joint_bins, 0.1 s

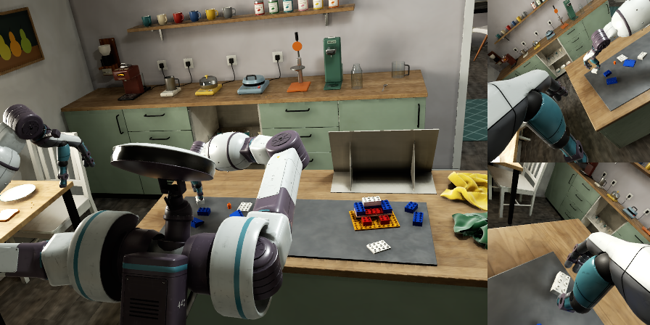R joints 132 3 -107 77 -106 51 -126, 823 269 62, 1 0 -100, 86 51 0, 58, tips 21 19 153, 33 97 155, 9 97 154. L joints 118 107 -33 131 110 -96 30, 361 459 395, 0 0 -100, -100 1 0, 119, tips 21 14 152, 30 -130 154, 6 -130 154. Torso joints 374. Base. Camera -707 -503 962, 85 31 -42, 28 -95 -13

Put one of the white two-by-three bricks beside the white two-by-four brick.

128 127 126 128 128 126 129 126 128 128 128 128 128 128 128 128 128 128 128 128 128 128 128 128 255 128 128 128 128 128 128 128 128 128 128 128 128 128
